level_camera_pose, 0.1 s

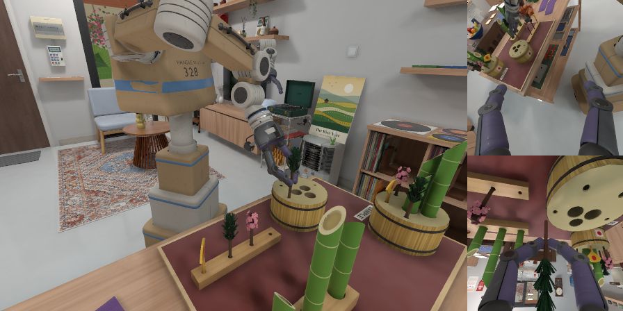R 141 261 476, 44 77 -47, 73 0 69, 2, tips 0 -8 146, 0 10 146. L 132 133 977, -14 65 -75, -83 33 45, 126, tips 0 75 146, 0 -74 147. Base. Camera 421, 1 39 92, 100 -2 0
R535565369544577453573500569002t500500500i500500500 L533533494486565425417533545126t500500500i500500500 B500500500

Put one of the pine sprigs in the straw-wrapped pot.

R544562377545577454571500570000t500506497i500491496
